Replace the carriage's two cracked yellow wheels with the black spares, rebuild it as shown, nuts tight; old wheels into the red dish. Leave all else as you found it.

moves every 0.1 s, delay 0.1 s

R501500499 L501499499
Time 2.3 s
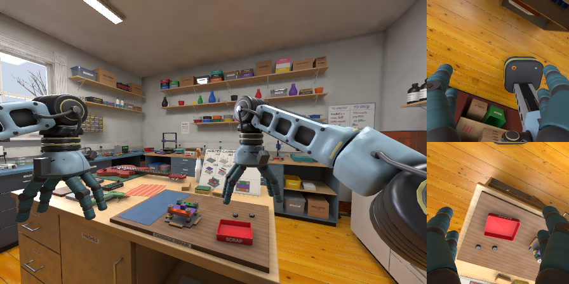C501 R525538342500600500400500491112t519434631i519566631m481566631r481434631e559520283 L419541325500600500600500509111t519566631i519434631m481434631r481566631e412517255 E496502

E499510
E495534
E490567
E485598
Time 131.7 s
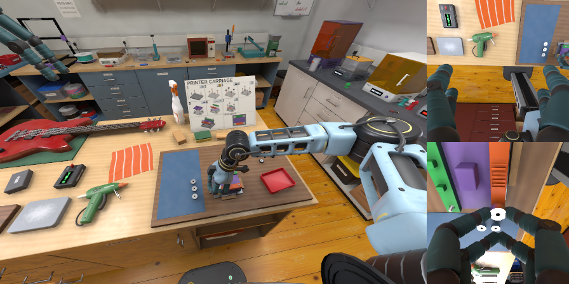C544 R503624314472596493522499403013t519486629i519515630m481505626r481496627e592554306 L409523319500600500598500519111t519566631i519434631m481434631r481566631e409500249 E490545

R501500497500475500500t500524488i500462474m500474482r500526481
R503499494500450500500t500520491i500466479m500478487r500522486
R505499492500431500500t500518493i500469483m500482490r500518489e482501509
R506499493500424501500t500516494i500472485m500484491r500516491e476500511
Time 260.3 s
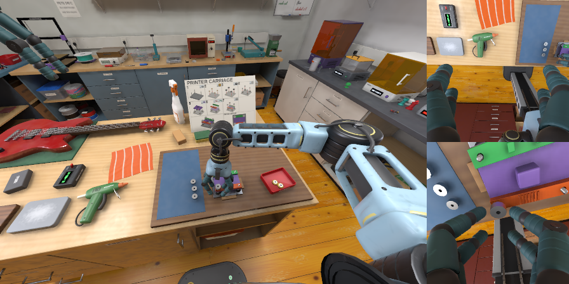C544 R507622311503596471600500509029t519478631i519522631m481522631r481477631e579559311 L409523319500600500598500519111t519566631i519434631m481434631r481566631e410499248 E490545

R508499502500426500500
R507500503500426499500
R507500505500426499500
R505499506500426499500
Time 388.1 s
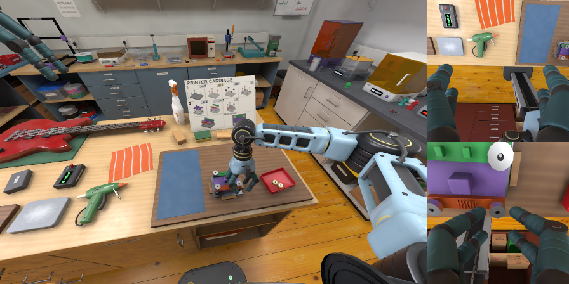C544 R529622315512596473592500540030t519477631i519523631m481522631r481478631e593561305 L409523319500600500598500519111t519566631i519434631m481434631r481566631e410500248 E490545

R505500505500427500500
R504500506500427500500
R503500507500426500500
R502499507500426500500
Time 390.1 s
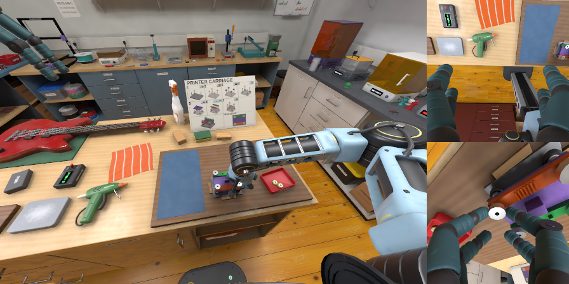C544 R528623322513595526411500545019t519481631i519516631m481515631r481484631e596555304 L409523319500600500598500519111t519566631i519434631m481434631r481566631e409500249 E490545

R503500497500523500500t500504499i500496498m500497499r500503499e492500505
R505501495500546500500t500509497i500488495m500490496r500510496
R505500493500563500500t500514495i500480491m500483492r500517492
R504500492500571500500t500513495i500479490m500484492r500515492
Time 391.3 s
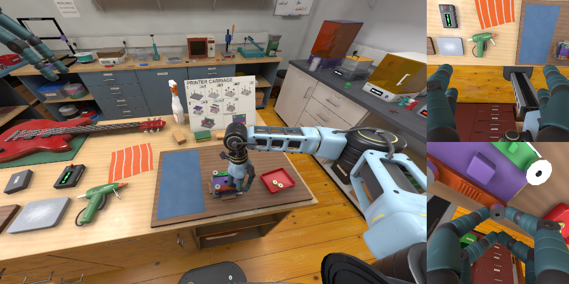C544 R529623315518596478577500563015t518484630i519515631m481506627r481494627e591561306 L409523319500600500598500519111t519566631i519434631m481434631r481566631e409500248 E490545

R492499497500575500500
R492500499500575500500
R492499501500575500500e524499483
R492500502500574501500e524497482
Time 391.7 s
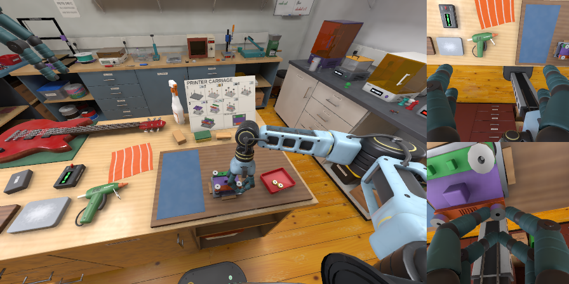C544 R526623315493596473596500473015t518485630i519515631m481506627r481494627e600563300 L409523319500600500598500519111t519566631i519434631m481434631r481566631e409500249 E490545

R493499504500574501500
R494500505500575501500
R495500507500575501500
R497500507500575501500
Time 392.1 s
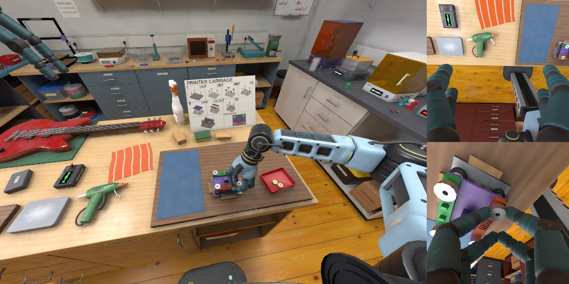C544 R523623317475596488543501410015t518485630i519515631m481506627r481494627e607562294 L409523319500600500598500519111t519566631i519434631m481434631r481566631e409500249 E490545

R499499508500575501500
R500499508500575501500
R502499507500575502500e501500499
R504500506500575502500e495504504
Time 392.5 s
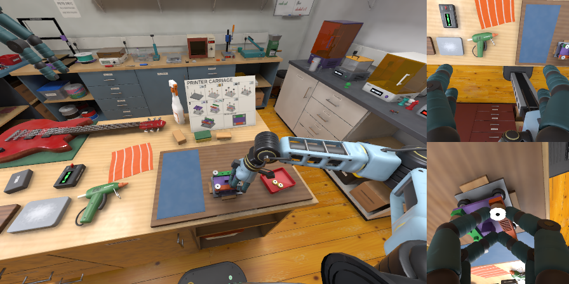C544 R523623320474596512461501408015t518485631i519515631m481506627r481494627e610562292 L409523319500600500598500519111t519566631i519434631m481434631r481566631e410500249 E490545

R505500505500575501500e490507510
R506500504500571501500e483509514
R504499502501552500500
R502499501501529500500
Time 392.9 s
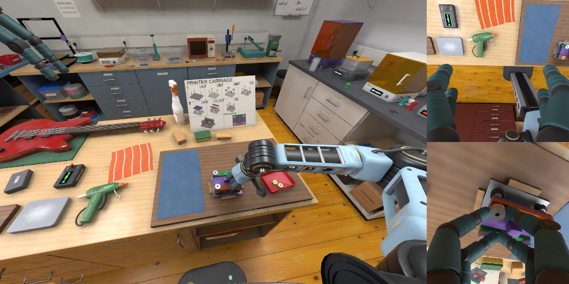C544 R525623322489596527408500462015t518484631i519515631m481506627r481494627e606565295 L409523319500600500598500519111t519566631i519434631m481434631r481566631e409500249 E490545

hold
hold
R500500499
hold
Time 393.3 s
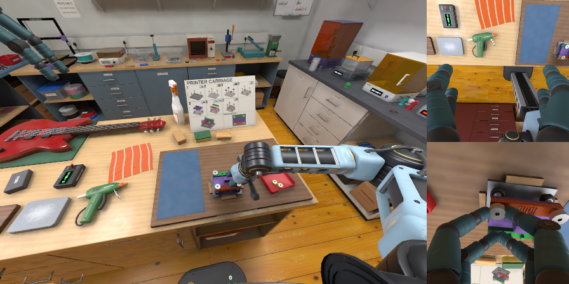C544 R525623322492596528404500471015t519484631i519515631m481506627r481494627e605565296 L409523319500600500598500519111t519566631i519434631m481434631r481566631e409500249 E490545

hold
R500499499500498500500t500507498i500488496m500495498r500505498
R499498499500493500500t500501500i500501500m500499500r500499500
R497497498500472500500t500498500i500502500m500502500r500498500
R495496496500450500500t500496500i500504500m500504500r500496500
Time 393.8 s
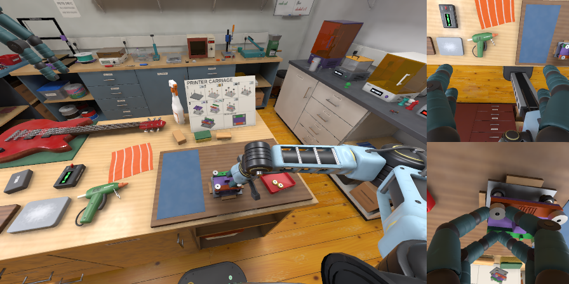C544 R525623322491596528406500467017t519483631i519516631m481506628r481493628e606565295 L409523319500600500598500519111t519566631i519434631m481434631r481566631e409500249 E490545

R495496494500434500500t500494499i500506499m500510501r500492501
R495497493500427500500t500494500i500505500m500512503r500489503
R496498492500424501500t500498500m500511503r500490503e505491496
R497499492500423501500r500493502
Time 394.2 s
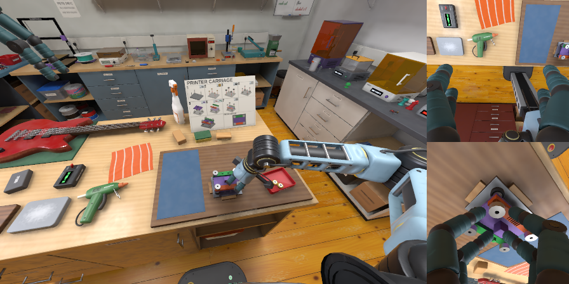C544 R523622320474596511461500408029t519477631i519522631m481518630r481483630e610562292 L409523319500600500598500519111t519566631i519434631m481434631r481566631e409500249 E490545

R499499492500423501500m500504501r500495501
R501499491500422501500
R503499491500422501500m500502500
R504499491500422501500
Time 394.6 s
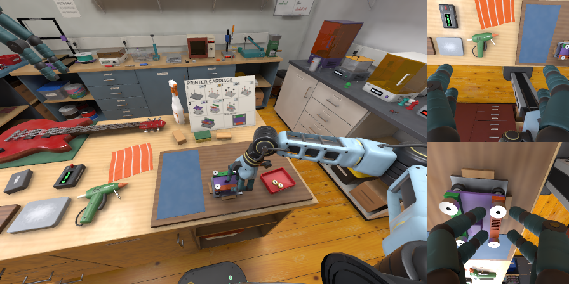C544 R523622317474596490536500407029t519477631i519522631m481521631r481478631e609561293 L409523319500600500598500519111t519566631i519434631m481434631r481566631e409500249 E490545

R506499493500423500500
R507499494500423500500
R508499496500423500500e472499521
R508500498500422500500e472496520
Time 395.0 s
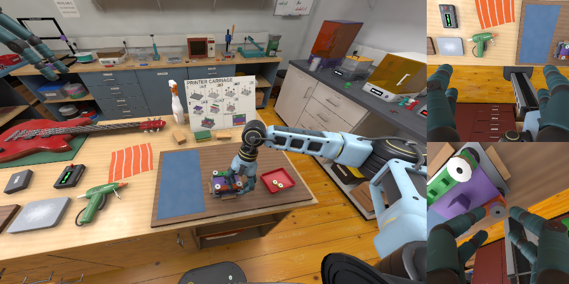C544 R526622315494596472598500478029t519477631i519522631m481522631r481478631e600562300 L409523319500600500598500519111t519566631i519434631m481434631r481566631e409500249 E490545

R508500500500422500500
R508500502500423500500
R507501503500423499500
R507502504500427499500
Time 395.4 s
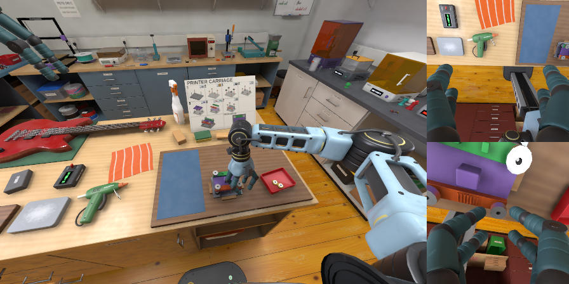C544 R529622315517596478579500561029t519477631i519522631m481522631r481478631e592561305 L409523319500600500598500519111t519566631i519434631m481434631r481566631e410500248 E490545

R505502503500447499500
hold
R501500500500488500500
hold
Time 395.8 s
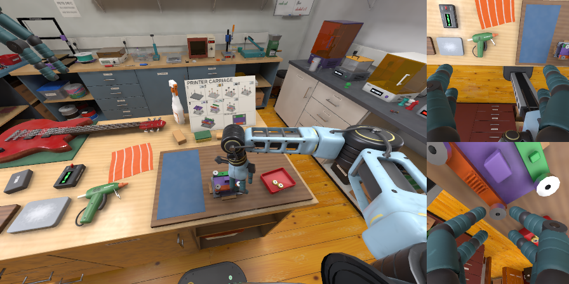C544 R530623317526596488543500590029t519477631i519522631m481522631r481478631e590561307 L409523319500600500598500519111t519566631i519434631m481434631r481566631e410500249 E490545

hold
hold
hold
R501499500500498500500t500511500i500489500m500489500r500511500
R502499500500496500500t500507498i500488496m500489497r500511497
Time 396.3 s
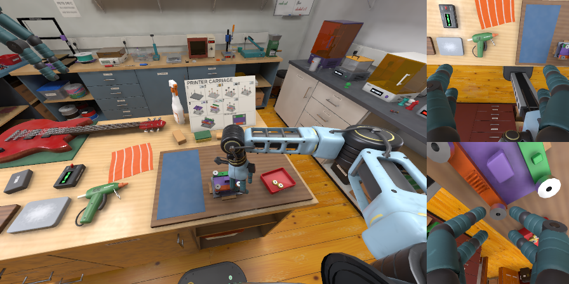C544 R530623317527596488542500591024t519480631i519520631m481520631r481480631e590561307 L409523319500600500598500519111t519566631i519434631m481434631r481566631e410500249 E490545

Rt500503500i500496500m500497500r500503500
Rm500497501r500503501
Rt500499501
R501500498500504500500m500497501r500503501
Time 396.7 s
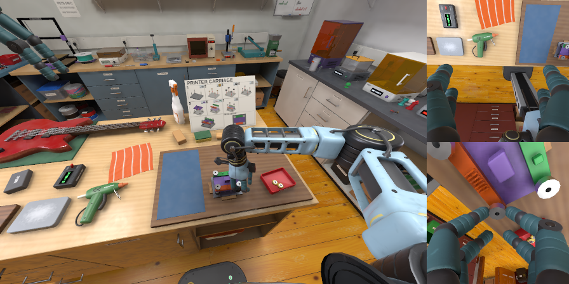C544 R531623317527596489539500592019t519482631i519517631m481514631r481486631e590560306 L409523319500600500598500519111t519566631i519434631m481434631r481566631e410500248 E490545

R499500497500524500500t500512496i500482493m500485493r500515493
R497501495500548500500t500524488i500465480m500469480r500531480
R495501494500566500500t500531481i500456466m500462468r500538468e511502494
R493500494500574500500i500457467m500468473r500532473e515503491
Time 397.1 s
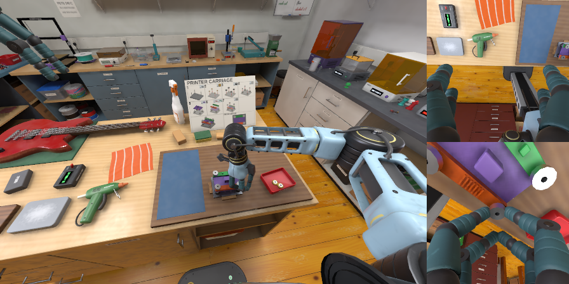C544 R530623316520596479573500568013t519485630i519515631m481505627r481495627e592562306 L409523319500600500598500519111t519566631i519434631m481434631r481566631e409500249 E490545

R492500496500577500500t500530482i500456466m500467473r500533473e520502488
R492499498500578500500
R492500500500578500500t500529483
R492500502500578500500
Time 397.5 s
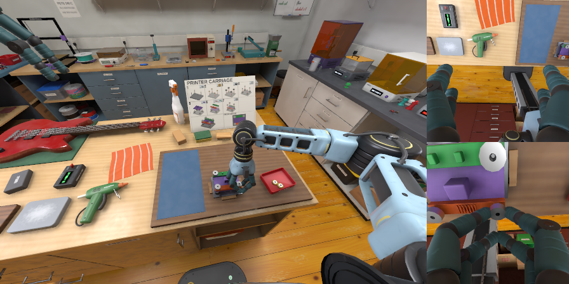C544 R526623315497596472599499488013t518485630i519515631m481505627r481495627e599562301 L409523319500600500598500519111t519566631i519434631m481434631r481566631e409500249 E490545

R493500504500578501500
R494500505500578501500
R496500506500578501500
R497500507500578501500
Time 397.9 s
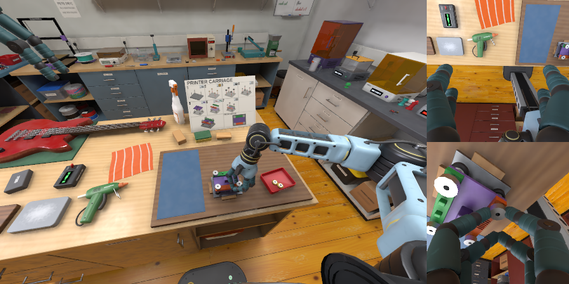C544 R524623317477596485553500415013t518485630i519515631m481505627r481495627e607563295 L409523319500600500598500519111t519566631i519434631m481434631r481566631e409500249 E490545

R499500508500578501500e514498486
R500500507501576501500e509498491
R501500506501563501500e504499496
R502500504501548501500e501500499
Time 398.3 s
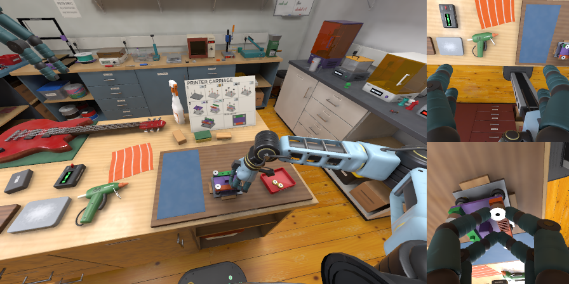C544 R523623320473596508473500404013t518485630i519515631m481505627r481495627e610562292 L409523319500600500598500519111t519566631i519434631m481434631r481566631e410500249 E490545

R501500502500531501500
hold
R500500499500500500500
R500499498500488500500
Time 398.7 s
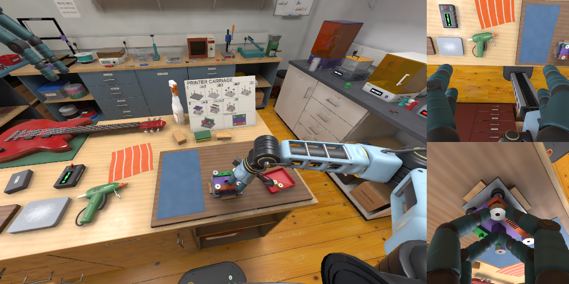C544 R523623321475596514449500414013t517485630i519515631m481505627r481495627e610562292 L409523319500600500598500519111t519566631i519434631m481434631r481566631e409500249 E490545

R500499499501487500500
R500499499
hold
hold
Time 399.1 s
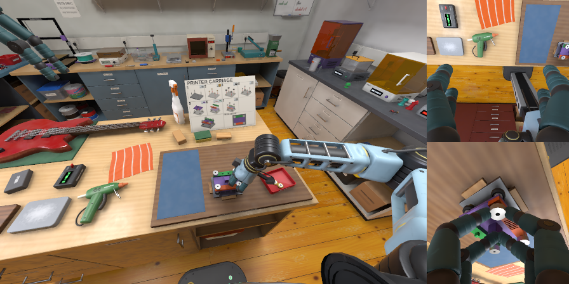C544 R523623320474596512460500408013t518485630i519515631m481505627r481495627e611562291 L409523319500600500598500519111t519566631i519434631m481434631r481566631e410500249 E490545

R500500500500500500500
hold
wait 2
R500499499t500516494i499474487m500481489r500519489
R501497499t500499500i500499500m500499500r500499500
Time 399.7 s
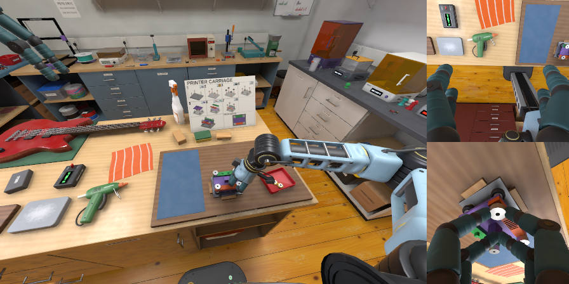C544 R523623320474596511460500408014t518485630i519515631m481505627r481495627e610562291 L409523319500600500598500519111t519566631i519434631m481434631r481566631e409500249 E490545

R501491499t500498500i500502500m500502500r500498500
R500484500t500496500i500504500m500504500r500496500
R500472499t500490500i500509499m500513501r500487501
R499461499t500492500m500515502r500485502
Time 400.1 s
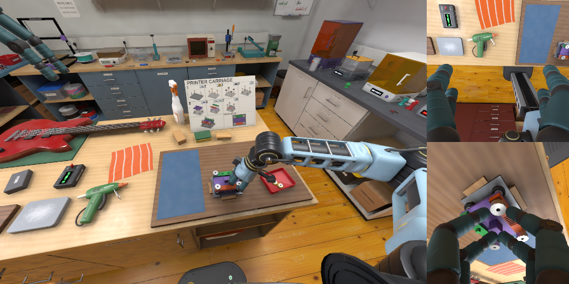C544 R523619320473596512460500408024t518479630i519520631m481510628r481489628e611561291 L409523319500600500598500519111t519566631i519434631m481434631r481566631e409500249 E490545

R499449498t501495500m500514502r500486502
R497441497i500503500m500509502r500491502
R495441496
R492448494t500499501m500503501
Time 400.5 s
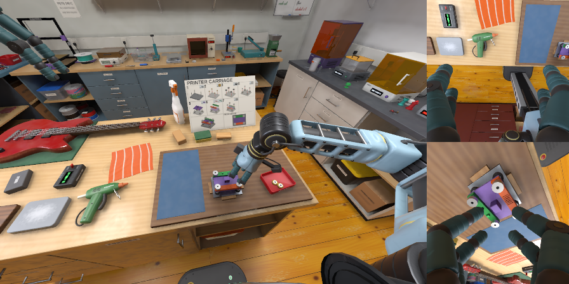C544 R522601320473596512460500408035t519475630i519526631m481524631r481476631e610556292 L409523319500600500598500519111t519566631i519434631m481434631r481566631e409500249 E490545

R488464492e490486512
R486481491r500499500e488491513
R489492493m500501500e491494508
hold
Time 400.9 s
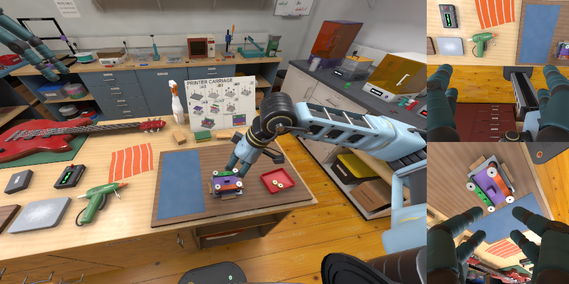C544 R519593318474596512460500408036t519474631i519526631m481525631r481475631e607552296 L409524319500600500598500519111t519566631i519434631m481434631r481566631e409500249 E490545

hold
hold
R500500498
hold
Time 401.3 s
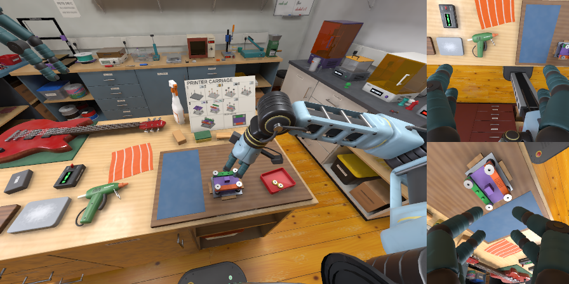C544 R518592317474596512460500408036t519474631i519526631m481526631r481474631e607552296 L409523319500600500598500519111t519566631i519434631m481434631r481566631e409500249 E490545

hold
hold
hold
hold
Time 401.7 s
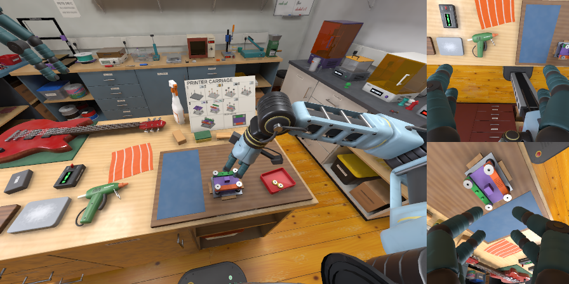C544 R518592317474596511460500408036t519474631i519526631m481526631r481474631e607552296 L409523319500600500598500519111t519566631i519434631m481434631r481566631e409500249 E490545

hold
hold
hold
hold
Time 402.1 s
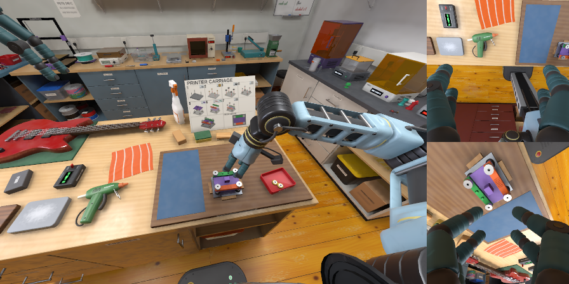C544 R518592317474596511460500408036t519474631i519526631m481526631r481474631e607552296 L409523319500600500598500519111t519566631i519434631m481434631r481566631e409500249 E490545

done
